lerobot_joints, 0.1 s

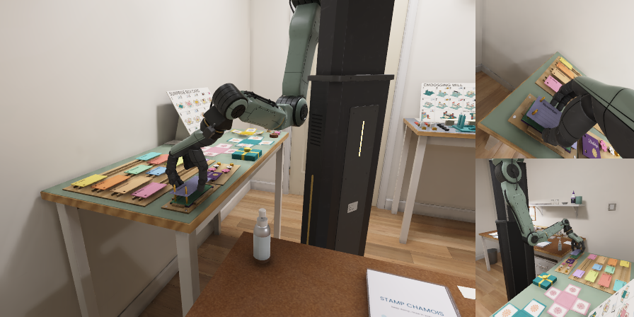R joints -114 10 97 -36 -95 67, -16 498 47, 1 -1 -100, 77 63 0, 52, tips 20 20 149, 31 90 150, 9 90 150, -14 51 68. Torso joints 695. Base. Camera -705 721 342, 84 -46 -30, -49 -87 -1
{"j1.pos": -114.0, "j2.pos": 10.0, "j3.pos": 96.6, "j4.pos": -36.0, "j5.pos": -94.9, "j6.pos": 67.3, "grip.pos": 45, "thumb_x.pos": 19.9, "thumb_y.pos": 19.6, "thumb_z.pos": 148.6, "index_x.pos": 30.9, "index_y.pos": 90.3, "index_z.pos": 149.7, "middle_x.pos": 8.5, "middle_y.pos": 90.1, "middle_z.pos": 149.7, "ring_x.pos": -13.5, "ring_y.pos": 51.5, "ring_z.pos": 67.7, "t1.pos": 694.6, "forward.pos": 0.0, "left.pos": 0.0, "turn_left.pos": 0.0}

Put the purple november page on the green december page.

{"j1.pos": -113.9, "j2.pos": 9.5, "j3.pos": 94.7, "j4.pos": -35.9, "j5.pos": -92.8, "j6.pos": 68.7, "grip.pos": 32, "thumb_x.pos": 20.2, "thumb_y.pos": 30.1, "thumb_z.pos": 147.8, "index_x.pos": 30.5, "index_y.pos": 85.1, "index_z.pos": 149.0, "middle_x.pos": 8.3, "middle_y.pos": 84.9, "middle_z.pos": 148.6, "ring_x.pos": -13.5, "ring_y.pos": 51.1, "ring_z.pos": 67.9, "t1.pos": 694.7, "forward.pos": 0.0, "left.pos": 0.0, "turn_left.pos": 0.0}
